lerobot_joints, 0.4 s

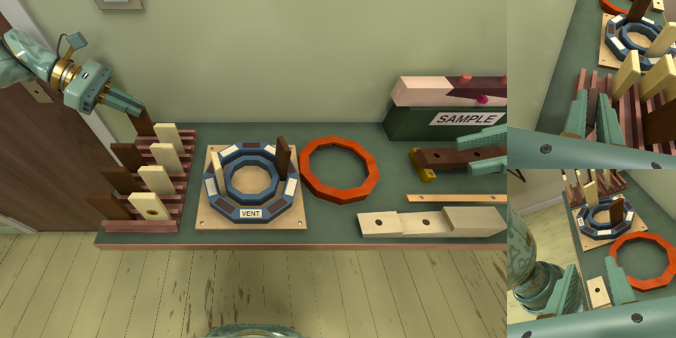R joints 5 61 28 121 -93 110 -83, 354 -301 226, 11 83 -55, 99 -14 -1, 34. L joints 91 47 -94 55 -61 94 -124, 585 270 116, -2 -81 -58, -100 4 -1, 12. Torso joints 306. Base. Head 0 54. Camera 152 0 472, 59 0 -81, 0 -100 0
{"right_j1.pos": 5.3, "right_j2.pos": 61.3, "right_j3.pos": 28.0, "right_j4.pos": 121.0, "right_j5.pos": -92.5, "right_j6.pos": 110.0, "right_j7.pos": -83.4, "right_grip.pos": 31, "left_j1.pos": 90.7, "left_j2.pos": 46.8, "left_j3.pos": -94.3, "left_j4.pos": 54.6, "left_j5.pos": -61.1, "left_j6.pos": 93.9, "left_j7.pos": -124.3, "left_grip.pos": 11, "t1.pos": 306.3, "forward.pos": 0.0, "left.pos": 0.0, "turn_left.pos": 0.0, "pan.pos": -0.1, "tilt.pos": 54.0}

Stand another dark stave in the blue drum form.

{"right_j1.pos": 5.2, "right_j2.pos": 61.3, "right_j3.pos": 28.2, "right_j4.pos": 121.1, "right_j5.pos": -92.5, "right_j6.pos": 110.1, "right_j7.pos": -83.4, "right_grip.pos": 31, "left_j1.pos": 92.0, "left_j2.pos": 47.4, "left_j3.pos": -94.2, "left_j4.pos": 55.8, "left_j5.pos": -61.5, "left_j6.pos": 94.3, "left_j7.pos": -123.1, "left_grip.pos": 0, "t1.pos": 306.3, "forward.pos": 0.0, "left.pos": 0.0, "turn_left.pos": 0.0, "pan.pos": -0.1, "tilt.pos": 53.9}
